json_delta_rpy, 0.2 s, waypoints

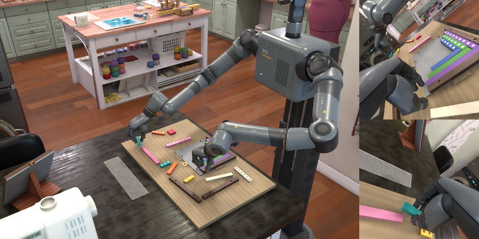R 681 -281 63, 4 -1 -100, 96 -27 4, 13, tips 16 31 124, 25 60 125, 6 61 124, -13 40 59. L 522 64 74, 0 -4 -100, -13 99 -4, 24, tips 16 -26 124, 25 -67 125, 6 -67 124, -13 -40 66. Base. Camera 1130 1016 997, -40 -76 -52, -88 48 -2

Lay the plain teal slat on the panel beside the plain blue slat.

{"right": {"position": {"x": -20.0, "y": 18.0, "z": 0.0}, "rotation": {"roll": 0.0, "pitch": 0.5, "yaw": 8.9}, "grip": 0.00, "thumb": {"thumb_x": 1.2, "thumb_y": 10.5, "thumb_z": -2.7}, "index": {"index_x": -0.5, "index_y": -6.2, "index_z": -2.0}, "middle": {"middle_x": 0.0, "middle_y": -4.2, "middle_z": -1.6}, "ring": {"ring_x": 0.0, "ring_y": 0.0, "ring_z": -1.1}}, "left": {"position": {"x": 0.0, "y": 0.2, "z": -0.1}, "thumb": {"thumb_x": 0.1, "thumb_y": 0.2, "thumb_z": 0.0}, "index": {"index_x": 0.0, "index_y": 0.3, "index_z": 0.0}, "middle": {"middle_x": 0.0, "middle_y": 0.2, "middle_z": 0.0}, "ring": {"ring_x": -0.2, "ring_y": 0.0, "ring_z": -0.4}}}
